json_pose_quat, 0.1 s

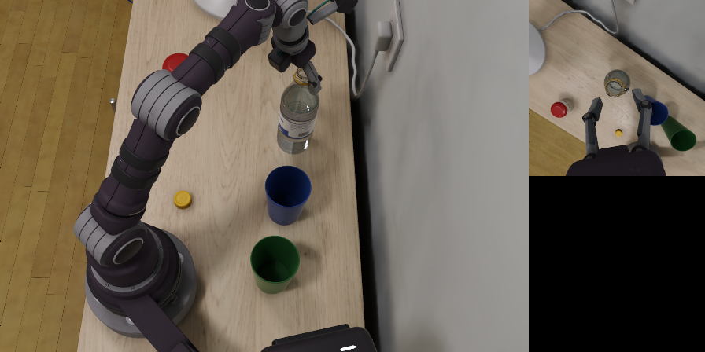R 353 22 221, 26 2 -97, 6 -100 0, 50. Camera -42 -278 879, 33 29 -90, 72 -70 4
{"arm": {"position": [0.353, 0.022, 0.221], "rotation": [0.005, -0.991, -0.030, -0.131], "gripper": 0.050}}

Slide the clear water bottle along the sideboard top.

{"arm": {"position": [0.366, 0.023, 0.212], "rotation": [0.004, -0.991, -0.030, -0.133]}}
